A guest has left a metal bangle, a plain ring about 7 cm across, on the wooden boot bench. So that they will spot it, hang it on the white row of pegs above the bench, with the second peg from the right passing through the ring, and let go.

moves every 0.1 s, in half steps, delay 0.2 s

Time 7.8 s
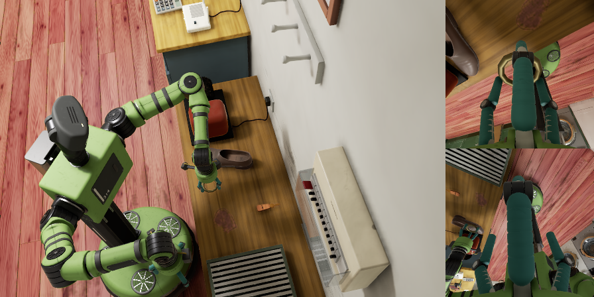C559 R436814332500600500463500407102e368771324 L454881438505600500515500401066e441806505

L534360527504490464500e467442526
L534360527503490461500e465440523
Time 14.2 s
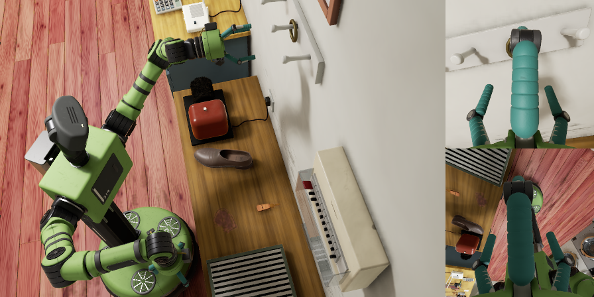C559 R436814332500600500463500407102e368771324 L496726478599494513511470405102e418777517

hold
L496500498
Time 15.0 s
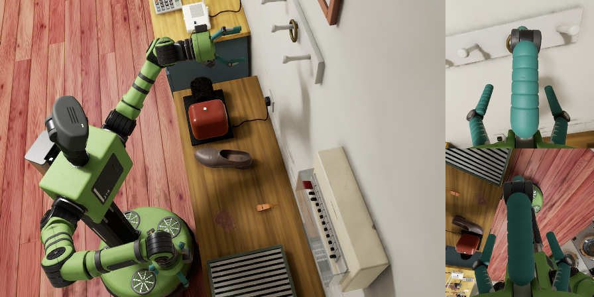C559 R436814332500600500463500407102e368771324 L493726478599495513511470405102e417777517

hold
hold
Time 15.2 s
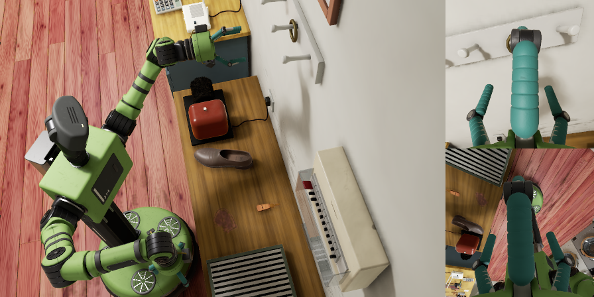C559 R436814332500600500463500407102e368771324 L493726478599495513511470405102e417777517

hold
hold
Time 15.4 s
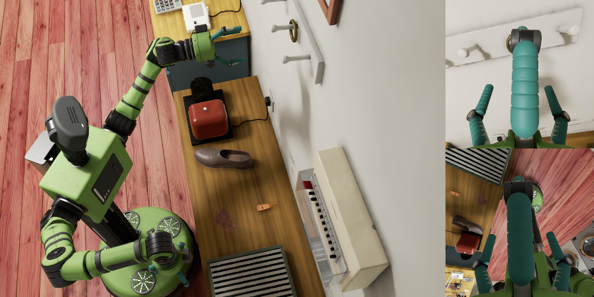C559 R436814332500600500463500407102e368771324 L493726478599495513511470405102e417777517

hold
hold
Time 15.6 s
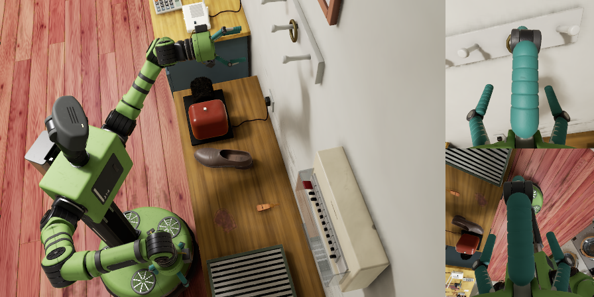C559 R436814332500600500463500407102e368771324 L493726478599495513511470405102e417777517

hold
hold
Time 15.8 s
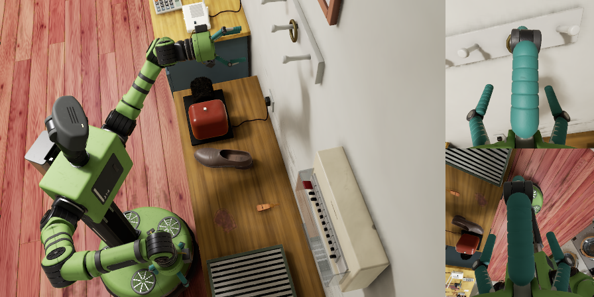C559 R436814332500600500463500407102e368771324 L493726478599495513511470405102e417777517

hold
hold
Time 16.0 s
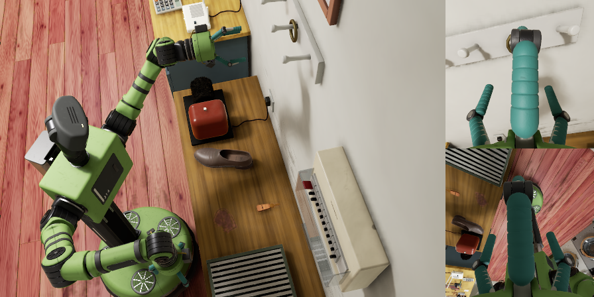C559 R436814332500600500463500407102e368771324 L493726478599495513511470405102e417777517

done
